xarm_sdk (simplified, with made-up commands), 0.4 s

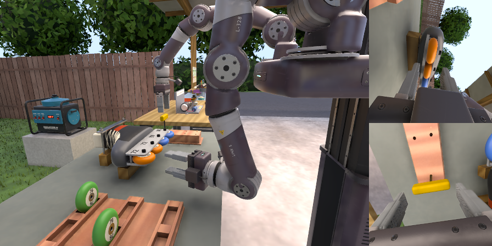R 556 -312 172, 0 1 -100, -3 100 1, 94. L 393 125 90, 95 -32 0, 0 0 100, 42. Base. Camera 226 653 353, 22 -94 -25, -98 -22 -2
right.set_servo_cartesian([555.7, -311.9, 171.7, 179.4, -0.3, -178.5])
right.set_gripper_position(850)
left.set_servo_cartesian([393.4, 124.8, 89.7, 90.1, -0.2, 71.2])
left.set_gripper_position(380)
base.move(0.0, 0.0, 0.0)

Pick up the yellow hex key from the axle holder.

right.set_servo_cartesian([556.1, -310.8, 146.0, 178.8, -1.3, -178.5])
left.set_servo_cartesian([393.3, 124.8, 89.7, 90.1, -0.1, 71.2])
